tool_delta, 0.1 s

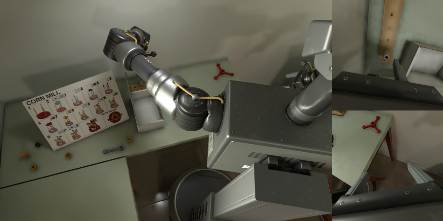R 683 992 760, -48 79 39, 63 0 78, 108. L -119 1016 811, 0 100 -1, 26 -1 -96, 32. Base. Camera 1128, 2 87 50, 100 -2 0

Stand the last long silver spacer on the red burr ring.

R500500500 L498497504501500499500 B500500500
